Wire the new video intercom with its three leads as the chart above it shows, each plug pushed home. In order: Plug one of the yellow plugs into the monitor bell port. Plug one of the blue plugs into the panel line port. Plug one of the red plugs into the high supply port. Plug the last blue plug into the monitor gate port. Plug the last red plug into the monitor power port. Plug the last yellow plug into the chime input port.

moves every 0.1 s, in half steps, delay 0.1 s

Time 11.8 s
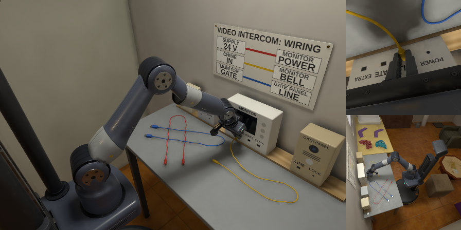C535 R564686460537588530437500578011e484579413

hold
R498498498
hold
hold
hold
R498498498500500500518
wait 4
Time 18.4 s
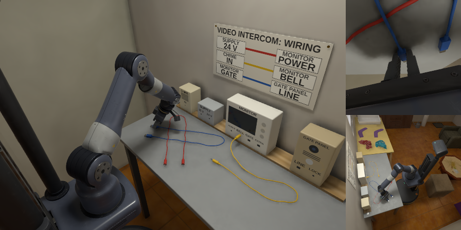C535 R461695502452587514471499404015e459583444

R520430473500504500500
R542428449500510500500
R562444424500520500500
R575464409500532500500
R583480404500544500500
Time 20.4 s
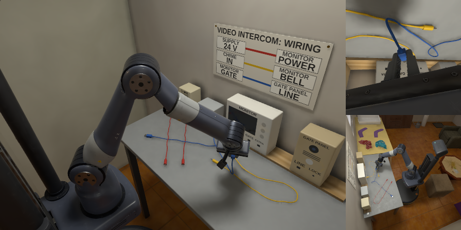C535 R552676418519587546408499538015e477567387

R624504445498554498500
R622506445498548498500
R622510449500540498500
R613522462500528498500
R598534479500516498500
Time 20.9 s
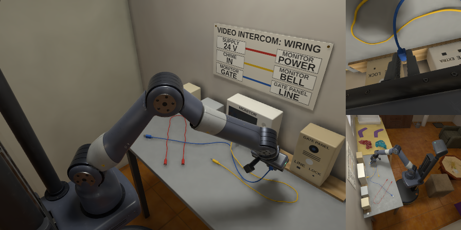C535 R586678403536587534433499574015e491579384

R570536497500508498500
R540530507
R517518511
hold
hold
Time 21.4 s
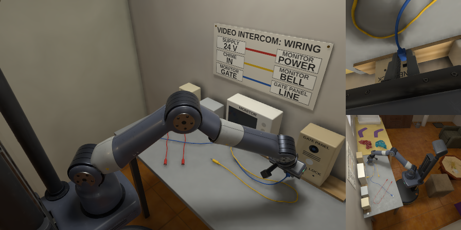C535 R599686402538587532437500577015e502594384

hold
hold
hold
R496498502
hold
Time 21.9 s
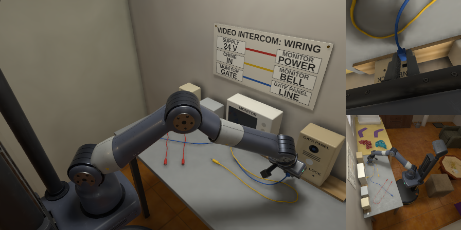C535 R599686402538587532437500577015e502594384

R498498502
hold
hold
hold
hold
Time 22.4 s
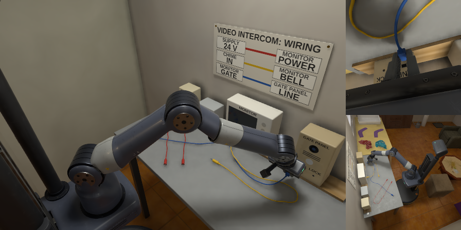C535 R599686403538587532437500577015e502594384

hold
hold
R502498498
R506498498
R512498499498502500500
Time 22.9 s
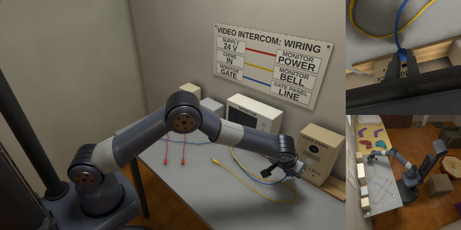C535 R600686403538587532437500577015e502594384

R518496501
R520498507498502500500
R517498509
R515496511
R513498511
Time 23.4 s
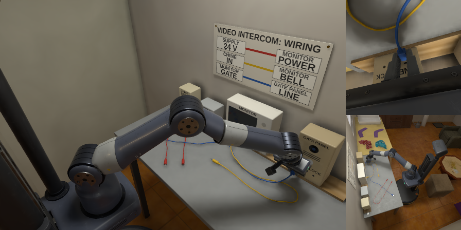C535 R605686404539587530438501578015e505598385

R508498507
hold
hold
R506498506
R511498511
R513498513500500498500
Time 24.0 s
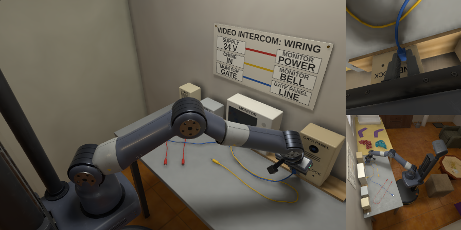C535 R607686405538588530438501578015e506601386

R515498513
R513498511
R508498507
R502498502
R496498498
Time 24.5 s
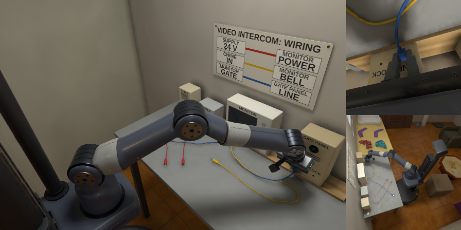C535 R608686407538588529437501578015e507603387

R494498496
R494498498
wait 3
R498498500500500500500
hold
hold
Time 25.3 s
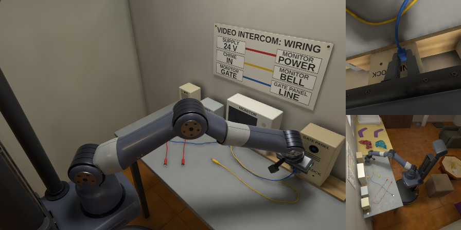C535 R608686407539587530438501578015e506602386

hold
R496498498500500500515
hold
hold
hold
R496494498
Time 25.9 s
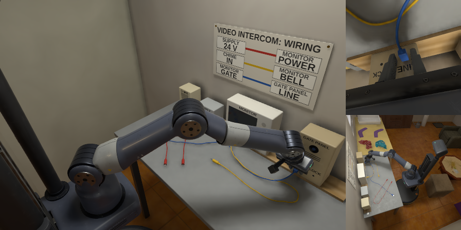C535 R608686406539587530438501578030e506602386

R488484493
R473474488
R449464490500502500500
R424460496500510502500
R401470511500524502500
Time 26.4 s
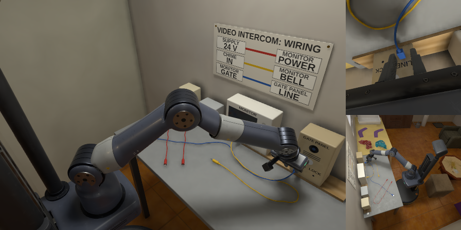C535 R600680404540587529439501579030e502593385

R392486520500538500500
R402496523500548500500
R416502522500550502500
R428504519500546502500
R437504517502542502500
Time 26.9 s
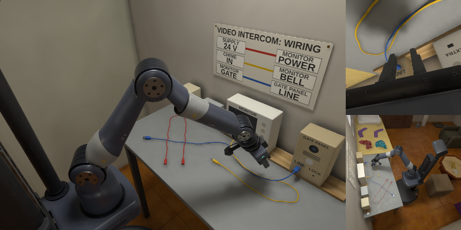C535 R574678410548587511474502597030e483572392

R441504516502540502500
R443504514500538500500
R439504516500540500500
R433504517502544502500
R424504519502550500500
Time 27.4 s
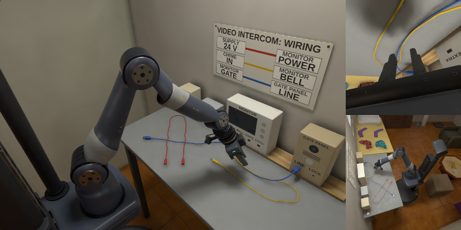C535 R557679414548587493512501599030e474566399

R416504520502556500500
R408506523502560500500
R402506525502564500500
R398506527502566502500
R396508528502566502500
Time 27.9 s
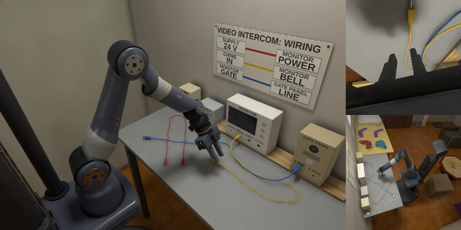C535 R533680421538587470562500579030e465563409

R396508528502566502500
R396508528502564502500
R396508528502564502500
R391508532502564502500
R389508536502562502500
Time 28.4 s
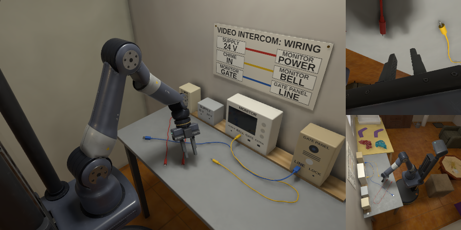C535 R504682429514587454596500529030e459564418

R389512536502554502500
R399520533502536502500
R424524525502518502500
R453524515
R479520507
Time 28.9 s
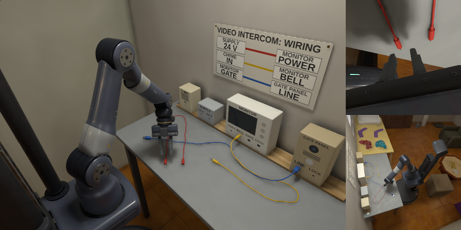C535 R479686437499587451600499495030e453565425

R494512502
hold
hold
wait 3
R502500498
hold
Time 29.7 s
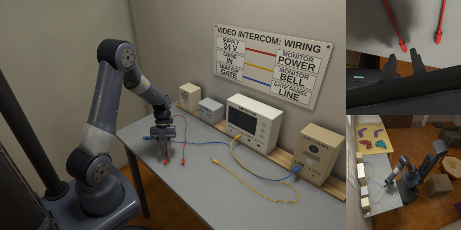C535 R478688438498588452600500495030e453566427

hold
hold
R500502496
R499506492
R499514488500502500500
R499522484
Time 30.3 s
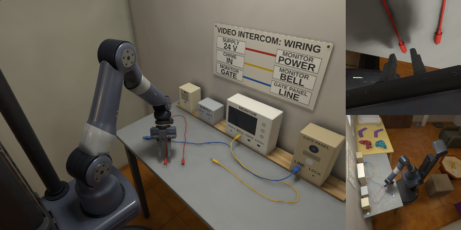C535 R478689437498588452600500495030e453566427

R501526486
R501526490
R500520494
R500512498502500500500
hold
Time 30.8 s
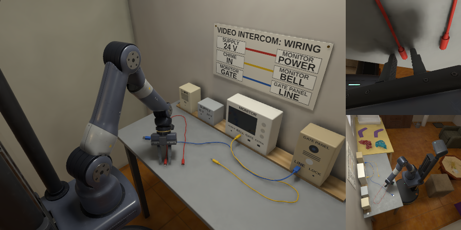C535 R478696434497588452600500494030e456569430

hold
hold
R500500498500500500470
hold
hold
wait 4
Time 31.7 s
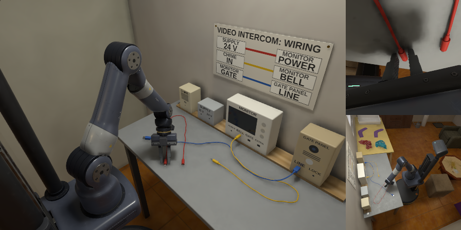C535 R478696434497588453600500494017e457569430

hold
hold
hold
R498492498
R500478498
R508456507500494500500
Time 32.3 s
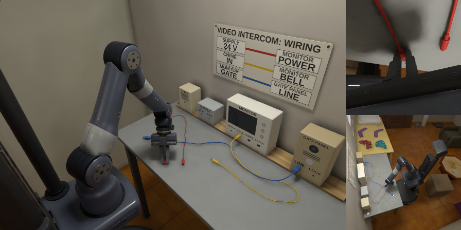C535 R478695434497588452600500494011e456569430

R519436519500480500500
R530434532500462500500
R539450541500446500500
R545468547498436500500
R547480550500432498500
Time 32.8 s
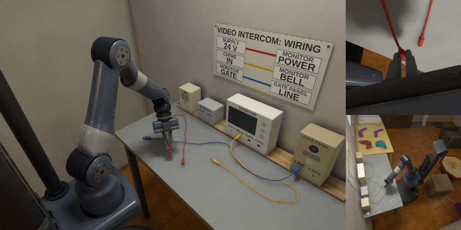C535 R485681442512588454596501527011e450563424

R544488553500432498500
R544492553500432498500
R546496556500432500500
R546496556500432500500
R544496553502434498500
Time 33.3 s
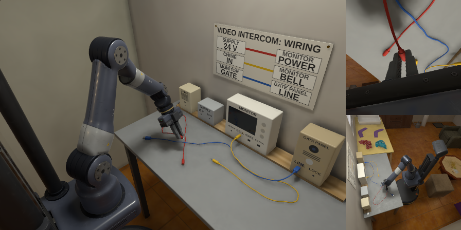C535 R498679458538588471560501580011e448563426

R542494555502434498500
R542494555500434500500
R540496557500432500500
R540498557502432500500
R538500555502432500500
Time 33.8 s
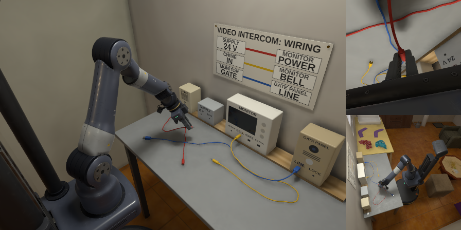C535 R510678474547588500499501600011e450564425

R538502553500434500500
R536506553500436498500
R538512551500444498500
R539522549500456500500
R535526541500470500500
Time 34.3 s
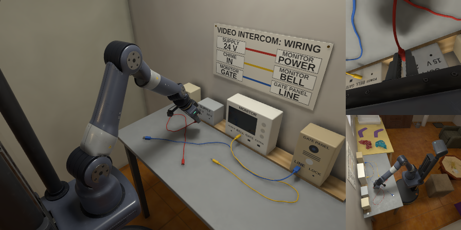C535 R520681489540588526445501584011e458568427

R524526526502486500500
R513518511502496500500
hold
R500500498
hold
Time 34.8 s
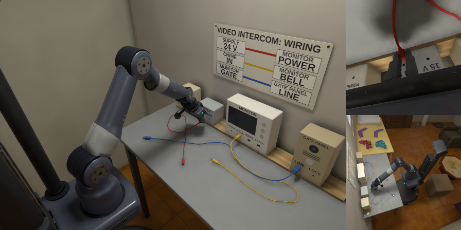C535 R525686494537588530437500578011e464574431

hold
hold
hold
R498496498
hold
R498498498
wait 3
R502500498
R506500496
R514500497498498500500
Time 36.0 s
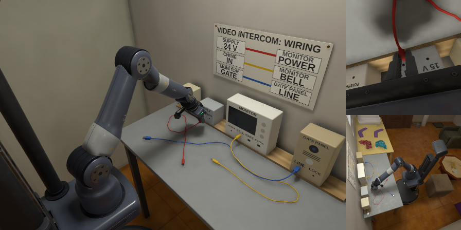C535 R525686494537588530437500578011e464574431

R518498499
R520498503
R520500505
R518500507
R513498509
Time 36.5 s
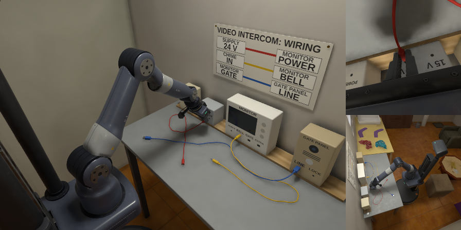C535 R530686495536588529436500577011e467576432

R508498507
hold
hold
R508498505
R511496509
